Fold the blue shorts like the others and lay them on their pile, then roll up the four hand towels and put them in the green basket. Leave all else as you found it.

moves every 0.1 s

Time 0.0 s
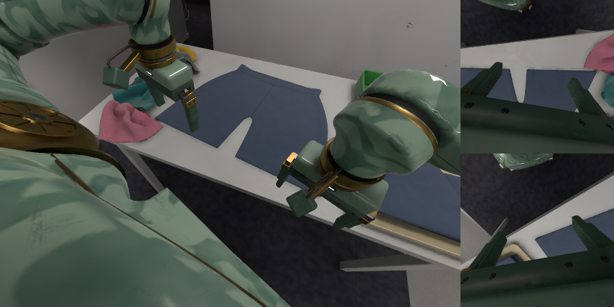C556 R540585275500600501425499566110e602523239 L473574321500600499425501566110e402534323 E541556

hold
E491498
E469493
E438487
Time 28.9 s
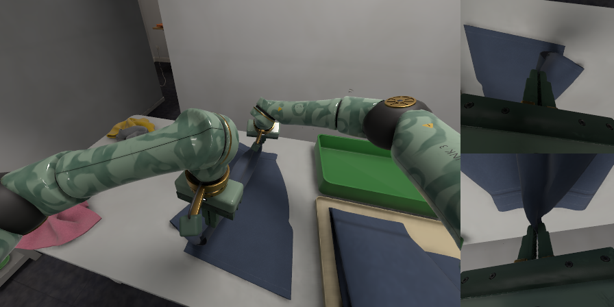C542 R534613392509587549402500518005e577545314 L495594292498600497409499540003e426556281 E485542

R502503500500503500500 L524511486498500500500e522511503
R502503500500503500500 L523512487498500500500
R502503500500502499500 L522513488498500501500
R502503500500502499500 L522513488498500501500
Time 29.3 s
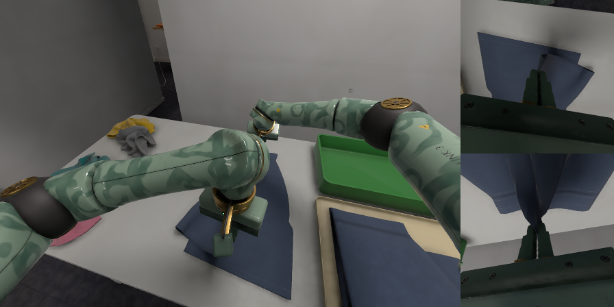C542 R535614392511587548402500522005e576545314 L505599287496600494409499540003e435559282 E485542

R502504499500502500500 L520514489498500500500
R503505500501503500500 L519515490498500500500
R503505500501503500500 L518517491498500501500e519516496
R502505500500502500500 L518518491498500501500
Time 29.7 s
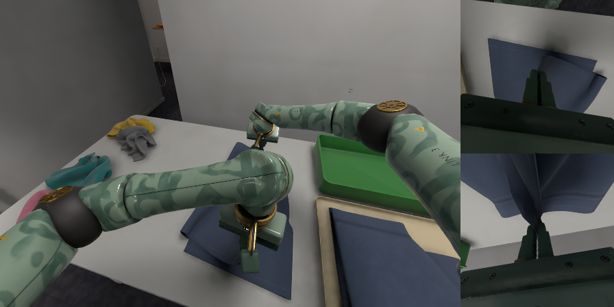C542 R536617392513587548403500525005e575547314 L513607283495599491408499540003e443564281 E485542

R502506500500502500500 L517520491497500500500
R502508500501503500500 L516522491497500500500
R502509501501503500500 L515523492498500501500
R502509501500503500500 L515524492498500501500
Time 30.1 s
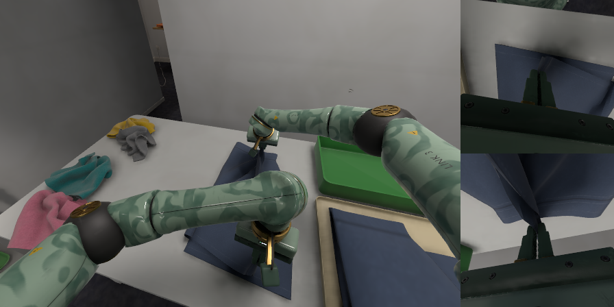C542 R537621392514587547404500529005e574549314 L520616280494599488408499540003e451571278 E485542

R502509500 L515526493497500501500e516522488
R502510500501502500500 L513526493
R503508501501502499500 L510522494498501500500
R502505501501502499500 L506515496
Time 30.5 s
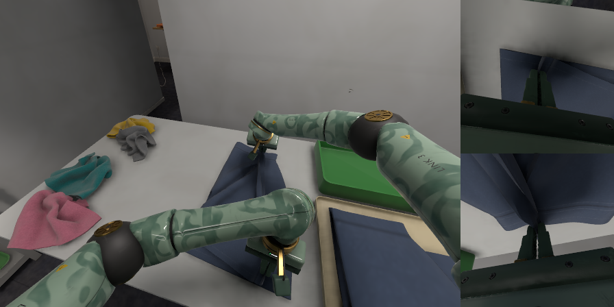C542 R538625392516587547405500532005e572551314 L525626279493599485409499541003e457579274 E485542

L503508497499500500500
hold
R501500502
hold
hold
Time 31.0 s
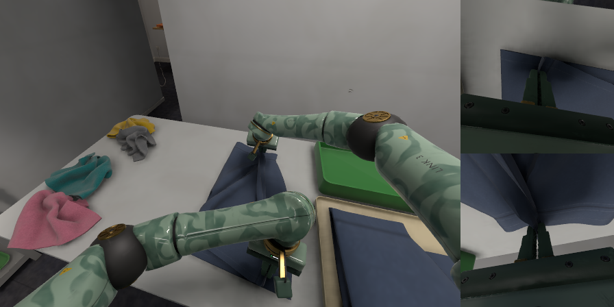C542 R538625392516587547405501532005e572552314 L525627279493599485408499540003e458580273 E485542

hold
R501499501501500500516 L500500498499500500518
R501499500501500500540 L501499499499500500540
R503499498500500500537 L503498500499500500534
